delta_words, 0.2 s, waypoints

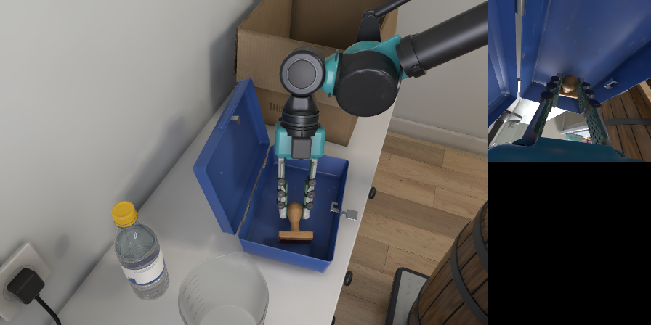R 90 590 447, -2 92 -40, 100 0 -3, 29. Camera 1436, -1 72 69, 100 1 0

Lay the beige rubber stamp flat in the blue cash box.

R down 16 near 2 tipnear 10 close 29
